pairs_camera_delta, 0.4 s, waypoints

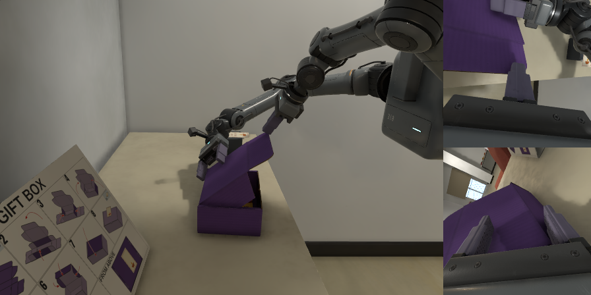R -34 62 1047, -9 57 -82, -65 59 48, 83. L 138 -56 1008, -44 66 61, 12 -63 77, 0. Base. Camera 510, 3 -94 -33

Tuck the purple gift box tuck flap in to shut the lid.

R: position x=+0 y=+0 z=+0 grip=-1 | L: position x=+13 y=+38 z=+11 rotation rx=-0.3 ry=-0.9 rz=+1.4 | base forward=+0 left=+0 turn_left=+0.0
